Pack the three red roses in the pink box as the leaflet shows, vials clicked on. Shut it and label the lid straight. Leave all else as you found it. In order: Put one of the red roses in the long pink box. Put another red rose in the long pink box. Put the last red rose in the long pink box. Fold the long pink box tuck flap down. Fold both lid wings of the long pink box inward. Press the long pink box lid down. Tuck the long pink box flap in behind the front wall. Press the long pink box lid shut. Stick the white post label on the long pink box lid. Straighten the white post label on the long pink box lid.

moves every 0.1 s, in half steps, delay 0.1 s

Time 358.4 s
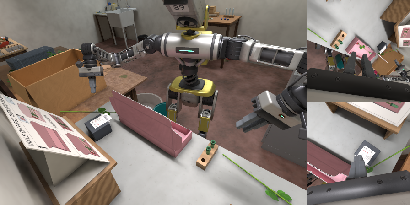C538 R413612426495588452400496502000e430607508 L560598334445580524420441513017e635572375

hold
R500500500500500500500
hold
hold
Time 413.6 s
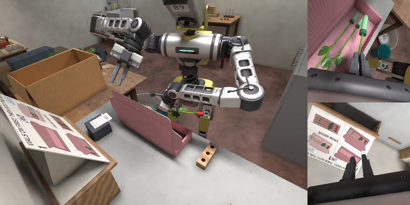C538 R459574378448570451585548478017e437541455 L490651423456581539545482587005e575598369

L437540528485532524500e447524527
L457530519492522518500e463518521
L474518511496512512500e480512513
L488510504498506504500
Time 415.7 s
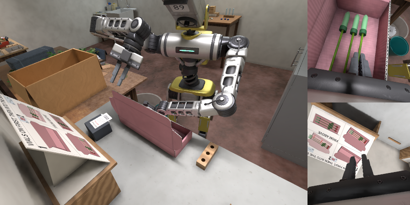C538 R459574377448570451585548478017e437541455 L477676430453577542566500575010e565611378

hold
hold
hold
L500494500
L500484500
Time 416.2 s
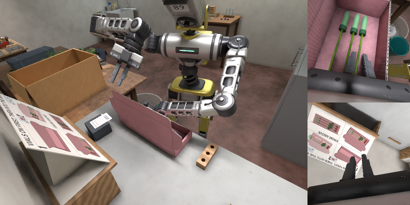C538 R459574377448570451585548478017e437541455 L477676430453577542566500575017e566611378

L500470498
L500456498
L504442496
L510432494
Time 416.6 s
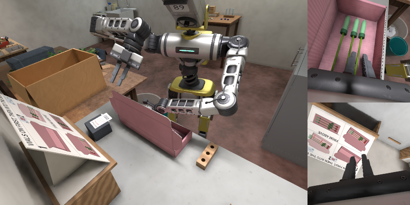C538 R459574377448570451585548478017e437541455 L477669430453577542566500575017e566606375

L524426487
L541424477
L555426467e559448464
L565430462
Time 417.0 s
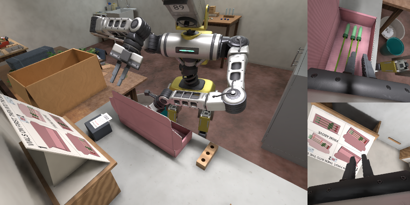C538 R459574377448570451585548478017e437541455 L484652426452577542566500575017e575596368

L561436464
L553446469
L537462479500502500500
L522478487
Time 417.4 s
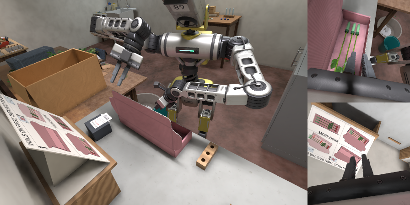C538 R459574377448570451585548478017e437541455 L497639418452577542566500575017e589589364

L510490494
hold
L500500500
hold
B499500499
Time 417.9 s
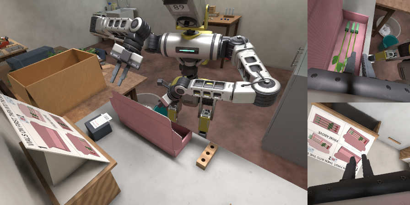C538 R459574378448570451585548478017e437541455 L499636417453577542567500574017e591588364

B491500491
B477500477
B463501463
R500496510 B452502452
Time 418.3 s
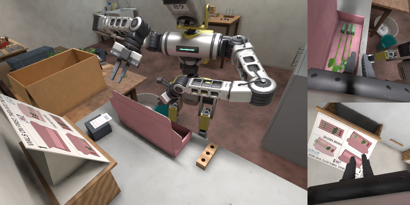C538 R457574391445570454583548473017e440541470 L499637428456577545572500570017e587588370

L500500504 B446503447
B446503447
B453502453
B464501463
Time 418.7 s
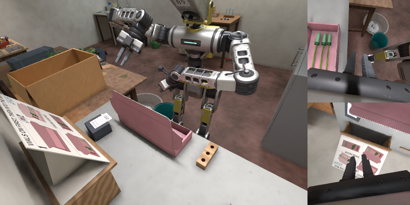C538 R457573429438569463578548459017e452541509 L505636458463577552582501558017e582588386

B478501477
R498502494
R500502492 L500500494
hold
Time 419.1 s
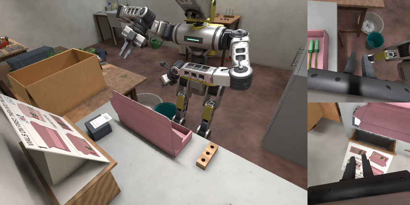C538 R458574436437569466576548456017e457541517 L507637464465577553584500554017e581588389

L500500500
hold
hold
hold
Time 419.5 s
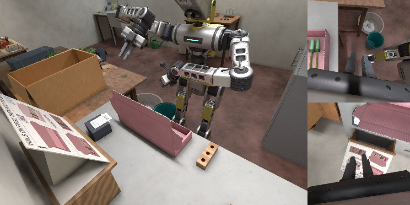C538 R458574436437570466576548456017e456541517 L507637464465577553584500554017e581588389

R498502502498506496500 L502496492506498498500
R494506504494516492500 L504490482516496496500
R490510504490528486500 L509484466530490497500
R488514504487540478500 L513478454542482495500
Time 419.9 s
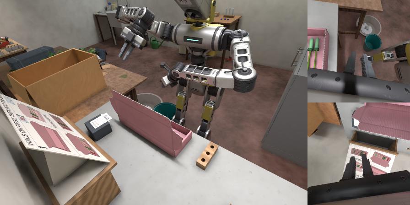C538 R457575437438572471573541445017e456541516 L508634460464571561582492557017e588591388

R484518508483552472500 L514470440550474497500
R482522510481560469500 L514464432556466499500
R482522510479562471500 L514462428556458501500
R484520508479562471500 L514462428554452503500
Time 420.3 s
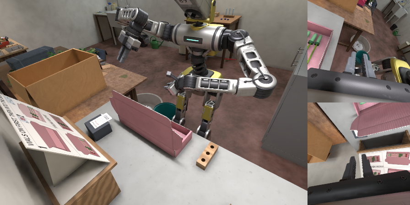C538 R453580439445582485548517414017e456544513 L511627446447543573565465567017e610600388

R484520508479562471500 L514462428550446505500
R484520508481562473500 L512462426548444503513
R484520508483562474500 L510464428546442501500
R484520508483562474500 L510468428542440501500
